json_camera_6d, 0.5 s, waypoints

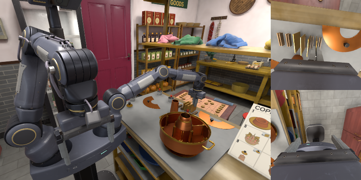R -121 156 361, 1 92 40, -79 24 -56, 110. L 459 116 1027, 0 92 40, 60 32 -74, 2. Base. Camera 1458, -1 -92 -40
{"right": {"position": [-0.121, 0.156, 0.361], "rotation": [0.608, 0.311, -0.730, -0.794, 0.245, -0.557], "gripper": 0.110}, "left": {"position": [0.459, 0.116, 1.027], "rotation": [0.801, -0.238, 0.549, 0.599, 0.316, -0.736], "gripper": 0.002}, "base": [0.000, 0.000, 0.000]}

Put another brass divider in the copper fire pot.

{"right": {"position": [-0.121, 0.156, 0.361], "rotation": [0.608, 0.310, -0.731, -0.794, 0.246, -0.556], "gripper": 0.110}, "left": {"position": [0.423, 0.062, 0.963], "rotation": [0.831, -0.228, 0.507, 0.556, 0.327, -0.764], "gripper": 0.000}, "base": [0.000, 0.000, 0.000]}
